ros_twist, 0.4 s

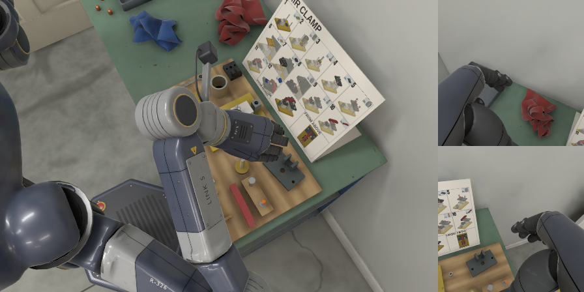R 444 -186 428, 23 31 -92, 74 -67 -4, 96, tips 15 -12 123, 21 106 124, 4 106 125, -13 107 122, -28 104 102. L 466 327 499, 44 -34 -83, -66 -75 -4, 96, tips 15 12 123, 24 -105 124, 6 -106 125, -10 -39 69, -21 -39 62. Base. Camera 267 -411 1049, 16 33 -93, 88 -48 -2

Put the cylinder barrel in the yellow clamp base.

right_twist: {linear: {x: 0.000, y: 0.000, z: 0.000}, angular: {x: 0.00, y: 0.00, z: 0.00}}
right_gripper: {position: 0.096}
right_thumb: {thumb_x: 0.000, thumb_y: 0.000, thumb_z: 0.000}
right_index: {index_x: 0.000, index_y: 0.000, index_z: 0.000}
right_middle: {middle_x: 0.000, middle_y: 0.000, middle_z: 0.000}
right_ring: {ring_x: 0.000, ring_y: 0.000, ring_z: 0.000}
right_little: {little_x: 0.000, little_y: 0.000, little_z: 0.000}
left_twist: {linear: {x: 0.013, y: -0.028, z: -0.076}, angular: {x: -0.02, y: 0.00, z: -0.04}}
left_gripper: {position: 0.076}
left_thumb: {thumb_x: 0.000, thumb_y: -0.034, thumb_z: 0.002}
left_index: {index_x: 0.001, index_y: 0.036, index_z: 0.002}
left_middle: {middle_x: 0.001, middle_y: 0.037, middle_z: 0.000}
left_ring: {ring_x: 0.000, ring_y: -0.003, ring_z: -0.008}
left_little: {little_x: -0.001, little_y: -0.001, little_z: -0.003}
cmd_vel: {linear: {x: 0.000, y: 0.000}, angular: {z: 0.000}}
